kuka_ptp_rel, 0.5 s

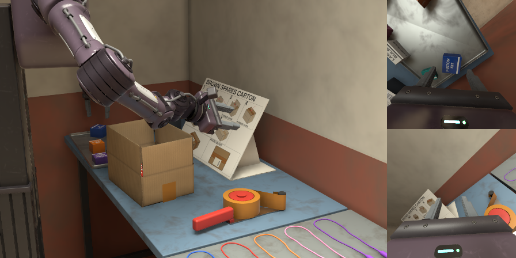R joints 35 60 -86 116 30 -25 -85, 520 -115 1098, 86 39 -33, 11 -77 -63, 50. L joints 46 97 -116 77 -21 17 -40, 138 662 918, 1 0 -100, -87 50 -1, 76. Torso joints 939. Base. Camera 162 -1506 1511, 17 94 -30, 98 -18 -1

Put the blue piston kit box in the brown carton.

L: PTP_REL {A1 -3.91, A2 -8.52, A3 -4.79, A4 -7.30, A5 9.17, A6 1.72, A7 6.60}
